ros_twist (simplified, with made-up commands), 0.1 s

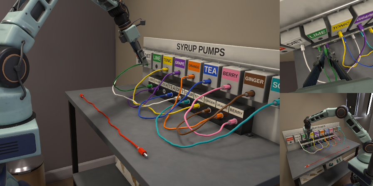R 646 324 1055, 50 -5 -87, -8 -100 0, 15. Base. Camera 49 -727 1221, 47 84 -27, 88 -48 2

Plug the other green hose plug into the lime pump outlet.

twist: {linear: {x: 0.061, y: 0.022, z: -0.050}, angular: {x: 0.00, y: -0.01, z: 0.12}}
gripper: {position: 0.000}
cmd_vel: {linear: {x: 0.000, y: 0.000}, angular: {z: 0.00}}
